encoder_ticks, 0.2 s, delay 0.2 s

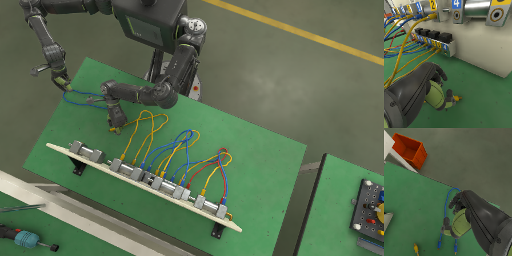R joints 92 63 -83 119 -103 90 -23, 473 -256 1000, 39 52 -76, 1 -83 -56, 15, tips 17 26 107, 17 68 107, 7 43 74, -10 40 66, -22 39 59. L joints 93 3 -112 92 -131 94 -17, 544 -12 907, 46 -20 -86, -51 -86 -7, 15, tips 17 -26 107, 17 -68 107, 6 -43 74, -10 -40 66, -21 -39 60. Torso joints 400. Base. Camera 653 462 2110, -22 -9 -97, -39 92 0
3092,2770,1104,3396,875,3076,1787,15,17,26,107,17,68,107,7,43,74,-10,40,66,-22,39,59,3107,2086,779,3096,555,3115,1859,15,17,-26,107,17,-68,107,6,-43,74,-10,-40,66,-21,-39,60,400,0,0,2048

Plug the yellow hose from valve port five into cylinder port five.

3087,2771,1102,3398,870,3071,1788,15,17,25,107,17,69,107,7,44,74,-10,40,66,-21,39,59,3053,2110,773,3112,480,3010,1806,15,17,-26,107,17,-68,107,6,-43,74,-10,-40,66,-22,-39,60,404,0,0,2048
